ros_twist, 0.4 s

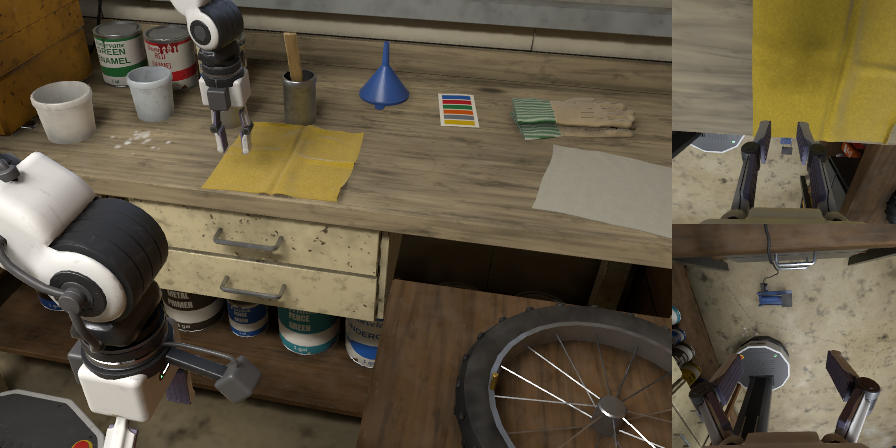R 679 -248 119, 0 0 -100, 0 -100 0, 96. L 522 382 71, 2 7 -100, 100 5 2, 32. Camera 910 -545 619, -17 79 -59, 98 21 0

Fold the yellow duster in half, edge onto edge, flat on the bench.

right_twist: {linear: {x: 0.000, y: -0.001, z: 0.000}, angular: {x: 0.00, y: 0.00, z: 0.00}}
right_gripper: {position: 0.096}
left_twist: {linear: {x: -0.098, y: -0.066, z: -0.066}, angular: {x: -0.11, y: 0.03, z: -0.12}}
left_gripper: {position: 0.032}
